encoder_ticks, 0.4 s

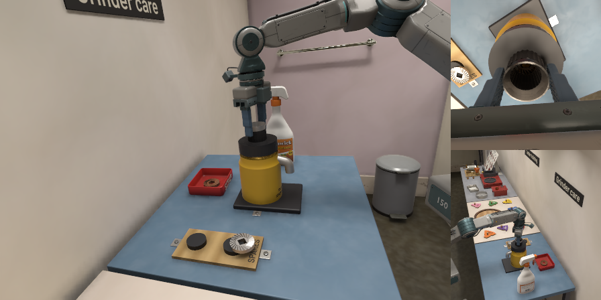R joints 56 48 65 78 -42 81 -133, 599 -204 1106, -1 1 -100, -64 -77 0, 53. Torso joints 567. Base. Camera 633 489 1320, 8 -93 -36, -99 -4 -12
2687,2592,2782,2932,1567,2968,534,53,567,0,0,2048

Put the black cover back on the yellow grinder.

2645,2536,2668,2937,1655,2924,1003,43,568,0,0,2048
